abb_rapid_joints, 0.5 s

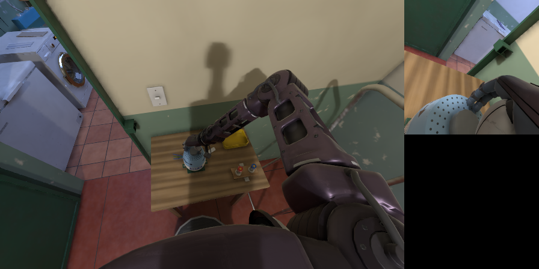R joints 86 24 -145 93 -21 -11 116, 461 -48 162, 0 2 -100, 53 85 1, 48, tips 12 9 104, 20 69 105, 5 69 105, -8 33 55, -18 33 50. Torso joints 927. Base. Head -13 56. Camera 121 -18 796, 55 -12 -82, -22 -98 0
MoveAbsJ [86.5,23.6,-144.7,92.6,-20.6,-10.5,115.8], vmax, fine, tool0;
g_MoveTo 47.8;
Set_thumb [12.4,8.9,104.1];
Set_index [19.5,69.5,105.2];
Set_middle [5.0,69.2,105.4];
Set_ring [-8.0,33.5,55.3];
Set_little [-17.6,33.0,49.8];
Set_torso [926.7];
Set_base [0.0,0.0,0.0];
Set_head [-12.8,55.5];

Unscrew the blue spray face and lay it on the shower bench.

MoveAbsJ [71.3,23.1,-122.0,101.0,21.9,-70.5,118.8], vmax, fine, tool0;
g_MoveTo 48.0;
Set_thumb [12.0,8.6,104.4];
Set_index [19.3,69.9,105.5];
Set_middle [5.0,69.1,105.5];
Set_little [-17.4,33.0,49.9];
Set_torso [927.9];
Set_base [-0.1,-0.2,0.0];
Set_head [-12.7,55.4];
